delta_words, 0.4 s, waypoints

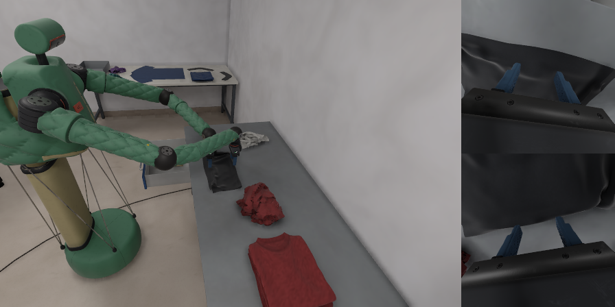R 70 944 1237, 0 100 0, -21 0 98, 65. L -89 943 1201, 0 100 0, -21 0 98, 65. Base. Camera 1814, 3 58 81, 100 -5 0

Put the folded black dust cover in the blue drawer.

R left 4 down 53 away 1 L left 5 down 53 B500500500
